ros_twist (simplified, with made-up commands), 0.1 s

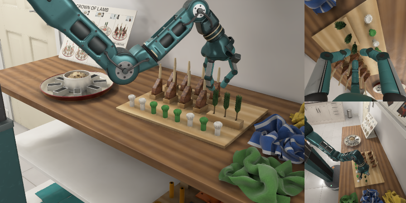R 530 -266 1007, 10 6 -99, -59 81 -1, 29, tips 0 -23 152, 20 11 152, -20 12 152. Base. Camera -402 -833 1415, 68 61 -40, 66 -75 -1

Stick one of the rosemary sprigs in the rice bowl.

twist: {linear: {x: 0.029, y: -0.001, z: -0.091}, angular: {x: -0.06, y: 0.16, z: -0.09}}
gripper: {position: 0.024}
thumb: {thumb_x: 0.000, thumb_y: 0.050, thumb_z: 0.000}
index: {index_x: -0.041, index_y: -0.025, index_z: -0.001}
middle: {middle_x: 0.031, middle_y: -0.014, middle_z: 0.004}
cmd_vel: {linear: {x: 0.000, y: 0.000}, angular: {z: 0.00}}
